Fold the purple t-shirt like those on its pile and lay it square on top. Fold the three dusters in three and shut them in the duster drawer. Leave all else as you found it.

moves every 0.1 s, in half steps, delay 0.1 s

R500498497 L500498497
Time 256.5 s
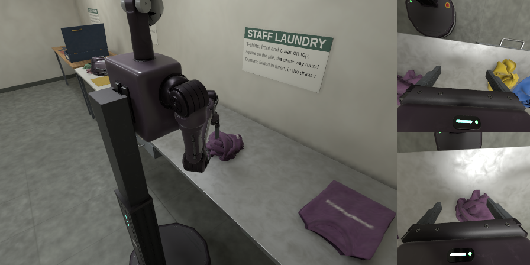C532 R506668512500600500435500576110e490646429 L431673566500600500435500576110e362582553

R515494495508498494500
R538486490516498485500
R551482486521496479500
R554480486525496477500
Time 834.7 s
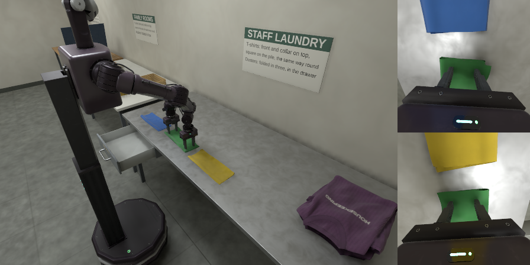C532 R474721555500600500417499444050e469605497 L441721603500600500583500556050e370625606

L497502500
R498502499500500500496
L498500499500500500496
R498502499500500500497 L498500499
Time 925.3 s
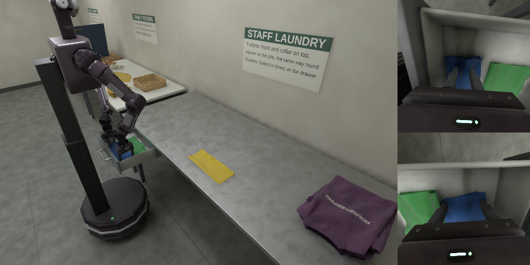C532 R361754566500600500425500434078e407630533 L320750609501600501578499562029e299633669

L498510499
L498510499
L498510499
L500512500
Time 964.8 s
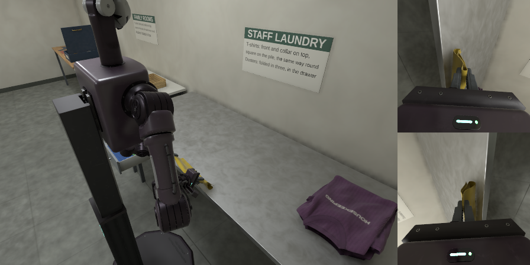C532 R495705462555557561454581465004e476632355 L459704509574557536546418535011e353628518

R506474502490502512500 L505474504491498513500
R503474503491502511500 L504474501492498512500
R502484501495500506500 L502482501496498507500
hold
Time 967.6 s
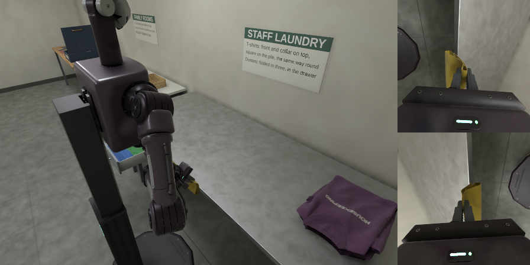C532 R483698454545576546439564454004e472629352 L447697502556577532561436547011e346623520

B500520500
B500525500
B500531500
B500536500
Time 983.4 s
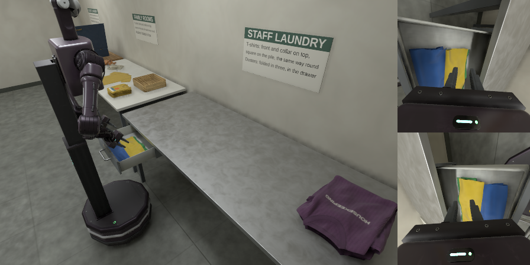C532 R366721566544576548441565451029e366629477 L329721617555576534559436549028e247625636

hold
L503500500
hold
L502500501
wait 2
R501494496500500500521 L481498491501500498495
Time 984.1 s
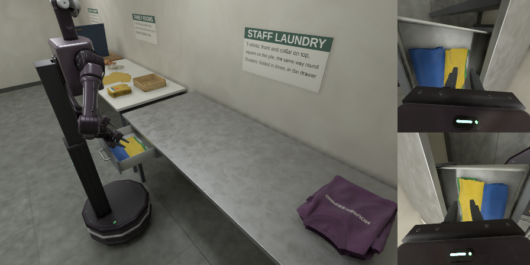C532 R366721566544576548441565451029e366629478 L329721617555576534559436549028e247626636

R501488490 L463496481503502497500
R500484487 L454496476503502497500
R500484487 L454498476503502497500
R502484489 L453498478503502497495
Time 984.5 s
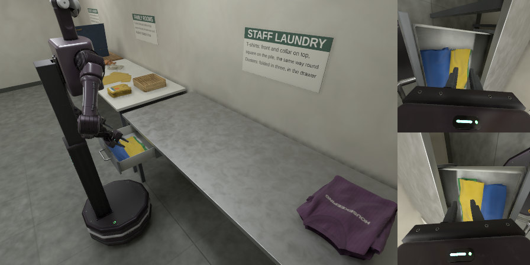C532 R366718564544576548441564451046e367627475 L320720613557574535558433547023e244623634

R501484490 L456496478503500497495
R501486490 L456496481503500497495
R501486490 L457498479504502495495
R502484489 L456498478505502497495
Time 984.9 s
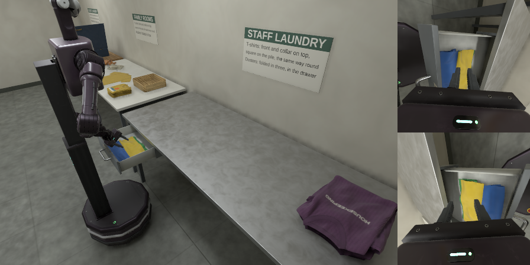C532 R366714562544576548441564451050e368624473 L310720609560572536557431545013e241621631

R502484489 L456496478503502497496
R501486490 L457496479503502497497
R502484489500500500527 L457500479503500497497
R506474481 L466514481
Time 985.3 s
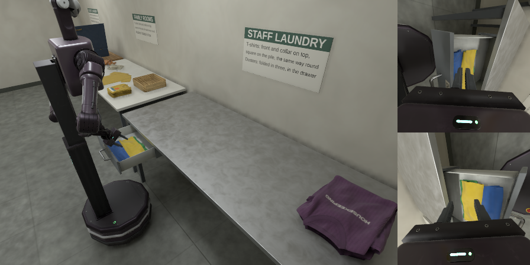C532 R366711560544576548441564451050e369623471 L301719604562570536556429543002e240620629

R508464475 L473528482500500500497
R508460472 L479532482
R508462472500500500540 L480534483
R510470477500500500528 L488538492
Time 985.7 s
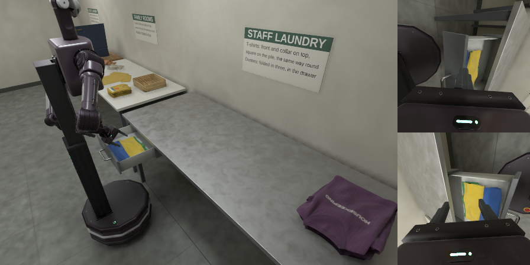C532 R367704554543576548441564451078e373617467 L295725600562569537555428543000e240621622

R507478482 L497540500e521522481
R506482487 L502540501e523524483
R505482488 L502542501
R505482485 L503542503
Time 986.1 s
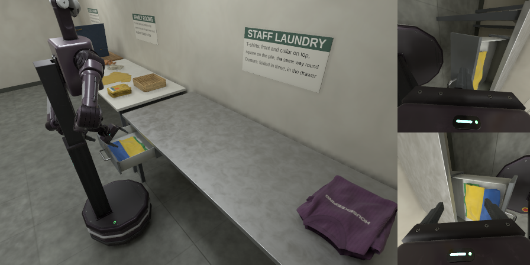C532 R368699550543576548441564451099e376611464 L294734600562569537555428542000e244626617

R505480485500500500511 L505540504
R507480482 L514538512
R507480482 L521532518
R506488490 L515520513
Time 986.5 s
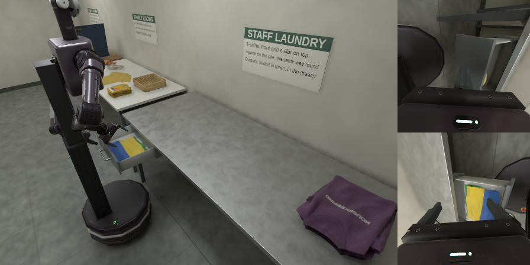C532 R369694546543576548441564451110e379607462 L296742601562569537555428542000e249630613

R504494498
L500500503
R499500502
hold
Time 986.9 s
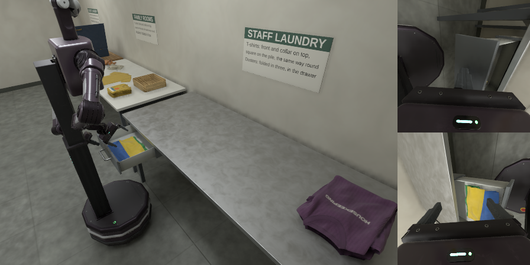C532 R370693545543576548441564451110e381605462 L298744602562569537555428543000e251631613

L500500500
hold
R502500504
hold
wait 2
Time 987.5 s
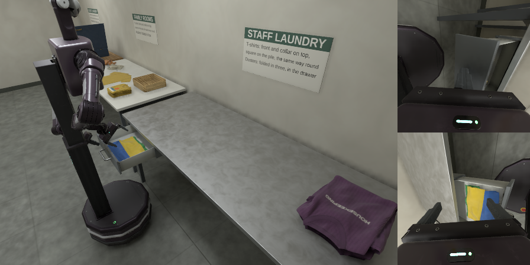C532 R370693545543576548441564451110e381606462 L298744602562569537555428543000e250631613

R500500500 L503500503
L506500505
L509500508
L509500508
L508500507
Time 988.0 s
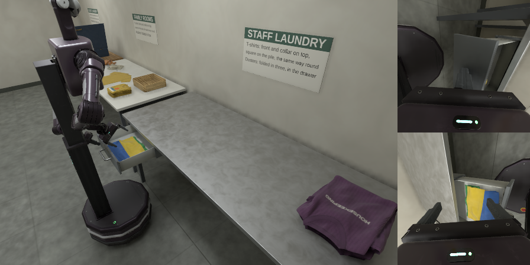C532 R370693545543576548441564451110e381605462 L299744603562569537555428543000e251631614

L508500507
L509500508
L512500510
L515500513
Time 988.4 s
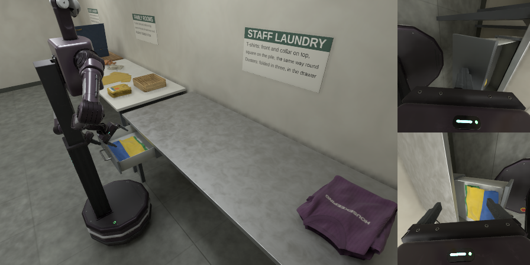C532 R370693545543576548441564451110e381605462 L300744604562570537555428543000e250631615

L518500516
L521500518
L523500520
L526500522
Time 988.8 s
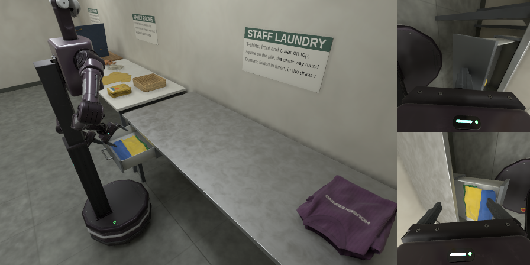C532 R370693545543576548441564451110e381605462 L303744607562570537555429543000e251632617

L529500525
L530500526
L532500527
L533500529
